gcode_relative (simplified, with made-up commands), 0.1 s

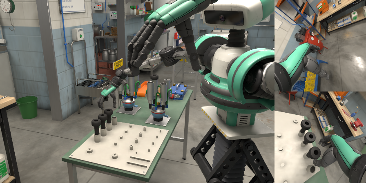R 509 -563 163, -1 0 -100, 95 30 -1, 63, tips 15 8 124, 24 86 125, 6 85 125, -10 40 66, -21 39 60. L 382 458 668, 0 1 -100, -100 0 0, 96, tips 15 12 123, 21 -106 124, 4 -106 125, -13 -107 122, -28 -104 102. Base. Camera 486 902 780, -11 -94 -34, -99 11 -1

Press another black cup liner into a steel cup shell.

T1 G91 G1 X0.0 Y0.0 Z0.0 A0.0 B0.0 C0.0 S62.7
